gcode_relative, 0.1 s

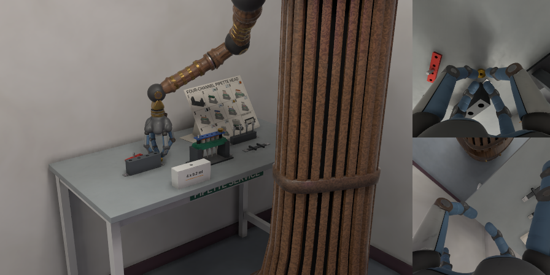R 471 -205 170, 0 -1 -100, 91 42 0, 32, tips 0 -25 163, 146 0 157, 0 26 163, -146 0 157. L 475 526 43, 0 0 -100, 34 -94 0, 29, tips 0 27 177, 22 0 176, 0 -22 176, -21 0 176. Base. Camera -1631 800 909, 91 -21 -35, -23 -97 -1

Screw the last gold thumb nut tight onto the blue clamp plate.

T1 G91 G1 X0.0 Y0.0 Z0.0 A0.0 B0.0 C0.0 S31.9
T2 G91 G1 X0.0 Y0.0 Z0.0 A0.0 B0.0 C0.0 S35.9
T2 M100 (thumb) 0.0 -1.1 -0.3
